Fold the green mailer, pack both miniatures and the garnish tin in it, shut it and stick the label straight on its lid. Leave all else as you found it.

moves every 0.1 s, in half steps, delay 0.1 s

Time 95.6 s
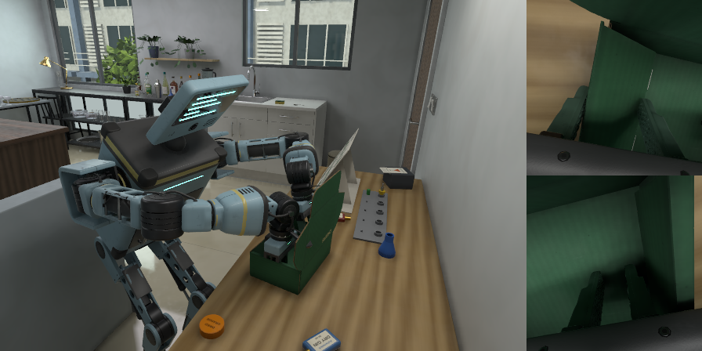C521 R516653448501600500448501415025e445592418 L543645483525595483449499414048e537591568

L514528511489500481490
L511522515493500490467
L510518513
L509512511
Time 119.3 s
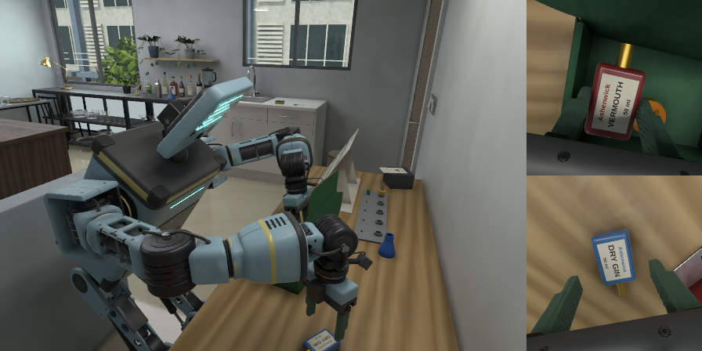C521 R536642387500600500557500418074e461594375 L536638478520597489448501414049e528586561

R498548500500502500500 L500568502e505526503
R500536500 L500548500
R500524500 L500528500
R500516500 L500518500
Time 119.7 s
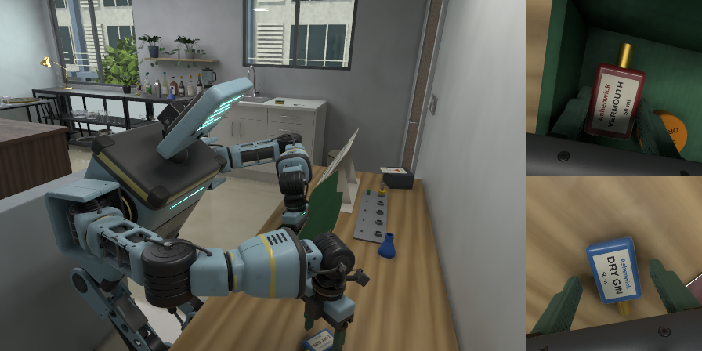C521 R536651387500600499556500417074e461597374 L536651478520597489448500414049e529590561

R498518500 L498516500
L498510500
hold
R500500500
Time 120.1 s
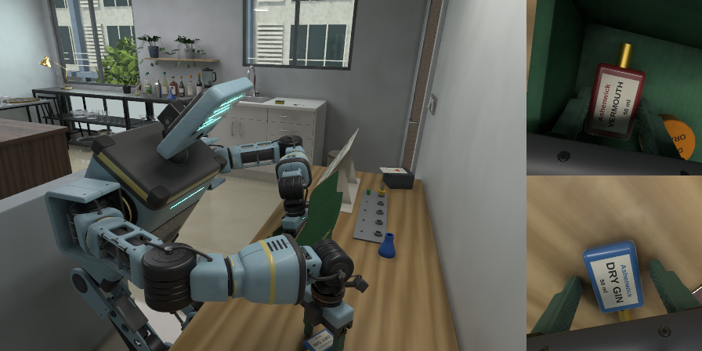C521 R536653387500600500556500417074e461598374 L536653478520597489448501414049e529592561

R500500500500500500471
hold
hold
hold
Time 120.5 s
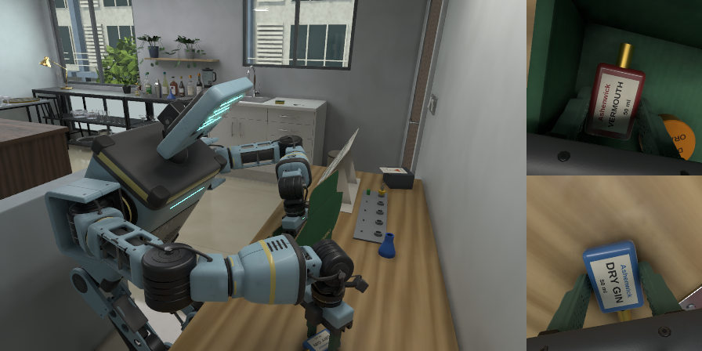C521 R536653387500600500556500417050e461598374 L536653479520597489448500414049e529592561

hold
hold
R500500500500500500494 L502500500500500500510
L502500500500500500507
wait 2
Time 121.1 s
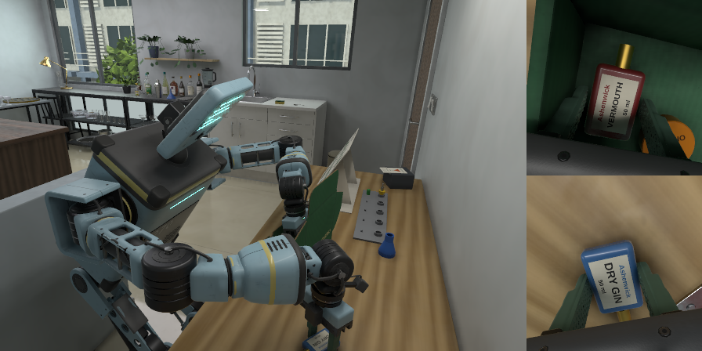C521 R536653387500600500556500417049e461598374 L536653478520597489448500414056e529592561

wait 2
R500466500 L500456500
R502432500 L500410500
R502414500e502454508 L498390500e490446502
R495418503502504500500e497454505 L498400502500500502500e488446502
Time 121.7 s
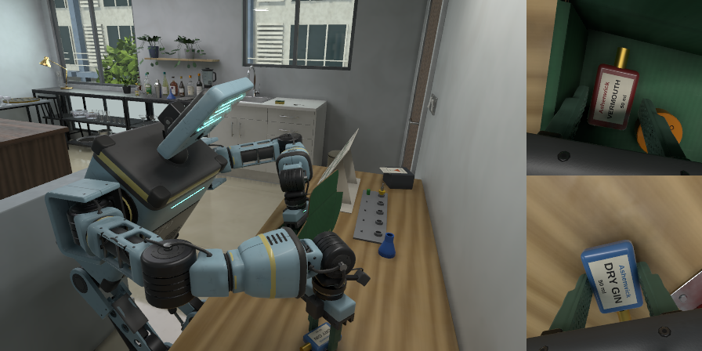C521 R536646387500600500556500417049e461595374 L536644478520597488448500414056e528588561

R465420517504520499500 L501432504498498502500
R433428532506536499500 L502468508495496505500
R411440542506542499500 L504486520493496505500
R400454549506540501500e433474450 L508490529493496504500
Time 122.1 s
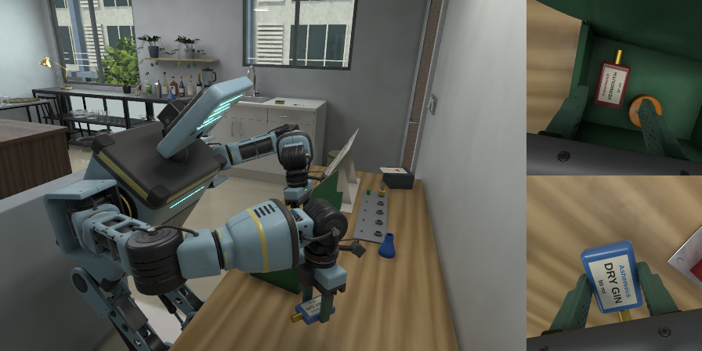C521 R527628392502600502541501409049e452586367 L536629480517598486450497414056e526581565

R400468561504540501500 L510492541493496505500
R409478573502542502500 L512494551491494506493
R430482589500546502500 L516496558489494506500
R454482605500550502500 L517500562489494508488
